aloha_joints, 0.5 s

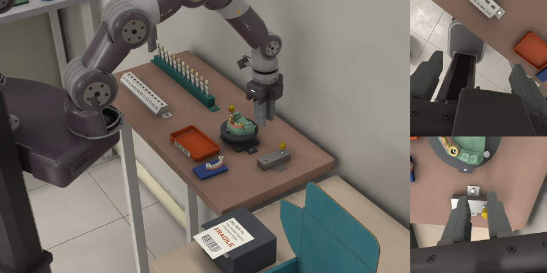R joints 36 39 17 86 0 38 67, 423 -451 111, 0 -1 -100, 98 -21 0, 25. L joints -36 33 -7 99 0 55 36, 409 -62 254, 0 0 -100, 0 -100 0, 94. Torso joints 914. Base. Camera -865 -1059 1061, 69 43 -58, 50 -86 -4
[-0.622, 0.569, -0.117, 1.729, -0.001, 0.962, 0.622, 1.00, 0.623, 0.675, 0.298, 1.504, -0.005, 0.658, 1.165, 0.26, 0.914, 0.000, 0.000, 0.000]

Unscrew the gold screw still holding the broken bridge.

[-0.622, 0.569, -0.117, 1.729, 0.000, 0.961, 0.622, 1.00, 0.474, 0.544, 0.327, 1.620, 0.000, 0.648, 2.376, 0.26, 0.914, 0.000, 0.000, 0.000]
